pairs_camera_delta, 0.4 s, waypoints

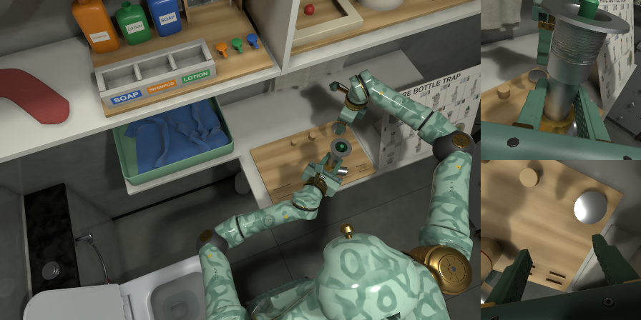R 367 -130 1115, 2 43 90, 54 -76 36, 70. L 299 -1 1010, 56 -62 55, 82 52 -25, 31. Base. Camera 1898, -1 -43 -90

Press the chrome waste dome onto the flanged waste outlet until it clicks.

R: position x=+23 y=-11 z=+97 rotation rx=+0.9 ry=+6.0 rz=+12.9 | L: position x=+0 y=+0 z=+0 rotation rx=+0.1 ry=+0.1 rz=+0.0 grip=-10 | base forward=+0 left=+0 turn_left=+0.0
